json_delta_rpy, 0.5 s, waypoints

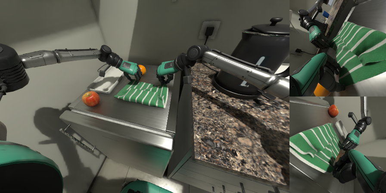R 617 92 891, 35 9 -93, -6 100 8, 0, tips 15 31 124, 21 45 124, 4 46 125, -12 47 122, -28 49 109. L 628 257 867, 35 -12 -93, 5 99 -11, 34, tips 10 -2 124, 21 -54 126, 4 -48 126, -13 -54 122, -28 -54 109. Base. Camera 181 29 1212, 66 27 -70, 31 -95 -7

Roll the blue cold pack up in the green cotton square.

{"right": {"position": {"x": 0.8, "y": -0.3, "z": 0.2}, "rotation": {"roll": 0.0, "pitch": 0.1, "yaw": 0.0}, "thumb": {"thumb_x": 0.0, "thumb_y": 1.8, "thumb_z": -0.3}, "index": {"index_x": -0.3, "index_y": -1.8, "index_z": -0.8}, "middle": {"middle_x": 0.0, "middle_y": -1.5, "middle_z": -1.2}, "ring": {"ring_x": 0.0, "ring_y": -0.1, "ring_z": 0.0}, "little": {"little_x": 0.1, "little_y": 0.0, "little_z": 0.0}}, "left": {"position": {"x": -0.4, "y": -5.3, "z": -3.4}, "rotation": {"roll": -0.4, "pitch": 0.3, "yaw": -0.5}, "grip": 0.10, "thumb": {"thumb_x": 5.3, "thumb_y": -18.9, "thumb_z": -0.1}, "index": {"index_x": -0.9, "index_y": 11.9, "index_z": -3.0}, "middle": {"middle_x": 0.5, "middle_y": 4.4, "middle_z": -1.8}, "ring": {"ring_x": 0.0, "ring_y": 6.5, "ring_z": 0.0}, "little": {"little_x": 0.5, "little_y": 5.0, "little_z": 0.0}}, "base": {"forward": 0.5, "left": -0.2, "turn_left": 0.0}}
